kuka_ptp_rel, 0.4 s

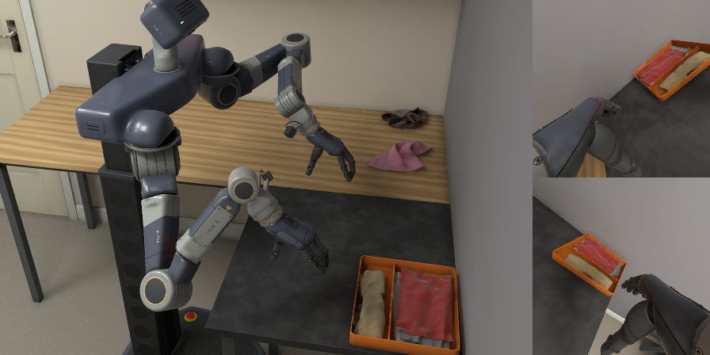R joints 60 44 -55 125 38 -102 21, 438 -243 214, 4 0 -100, 100 7 4, 96, tips 15 -13 123, 21 106 124, 4 106 125, -12 107 121, -28 102 104. L joints 52 97 -92 127 56 -75 81, 431 144 213, 4 0 -100, -100 2 -4, 96, tips 15 12 123, 21 -105 125, 4 -106 126, -13 -107 122, -28 -104 102. Torso joints 570. Base. Camera 689 -1295 1129, -25 81 -54, 96 29 -1

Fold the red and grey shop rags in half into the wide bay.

R: PTP_REL {A1 1.77, A2 -1.97, A3 -0.52, A4 5.91, A5 -0.89, A6 -3.98, A7 2.42}
L: PTP_REL {A1 7.80, A2 0.46, A3 1.06, A4 5.27, A5 0.57, A6 0.67, A7 -1.00}
SET_torso({t1 -1.7})
